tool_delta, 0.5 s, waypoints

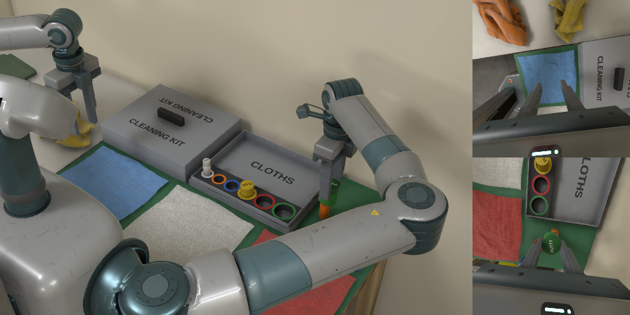R 224 934 992, 1 100 0, 58 -1 81, 44. L -375 859 1141, 1 100 0, 58 0 81, 49. Base. Camera 1048, 0 65 76, 100 0 0

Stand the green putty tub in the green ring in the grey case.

R585450514500501500494 L500500500500500500500 B500500500
